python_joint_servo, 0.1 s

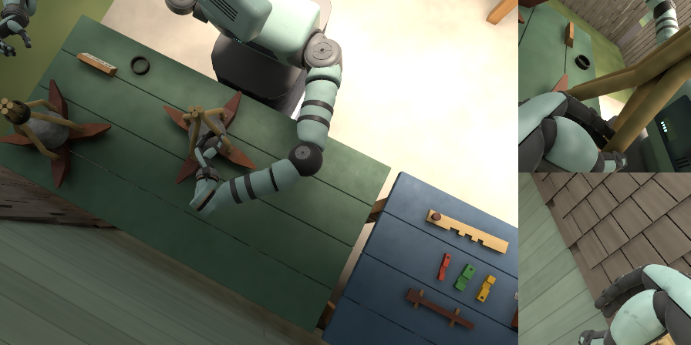R joints 95 122 -87 94 37 62 115, 510 -453 401, 31 94 11, 81 -32 48, 27, tips 13 20 105, 18 59 105, 3 59 105. L joints 111 45 -92 71 -51 125 137, 445 54 209, -99 13 -11, 7 91 41, 13, tips 13 -26 105, 18 -51 106, 3 -52 105. Torso joints 124. Base. Camera 660 311 1370, -15 -8 -99, -46 89 -1
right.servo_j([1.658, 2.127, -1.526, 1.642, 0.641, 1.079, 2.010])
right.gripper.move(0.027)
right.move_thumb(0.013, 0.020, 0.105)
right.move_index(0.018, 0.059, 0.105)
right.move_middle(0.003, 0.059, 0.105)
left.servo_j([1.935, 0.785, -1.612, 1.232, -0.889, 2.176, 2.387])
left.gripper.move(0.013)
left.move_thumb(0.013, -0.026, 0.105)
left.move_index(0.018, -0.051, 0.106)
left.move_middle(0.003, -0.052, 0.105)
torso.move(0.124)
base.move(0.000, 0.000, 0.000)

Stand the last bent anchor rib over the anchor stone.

right.servo_j([1.658, 2.126, -1.526, 1.640, 0.641, 1.080, 2.009])
left.servo_j([1.922, 0.764, -1.621, 1.214, -0.906, 2.186, 2.369])
left.gripper.move(0.000)
left.move_thumb(0.015, -0.038, 0.101)
left.move_index(0.017, -0.040, 0.102)
left.move_middle(0.004, -0.049, 0.104)
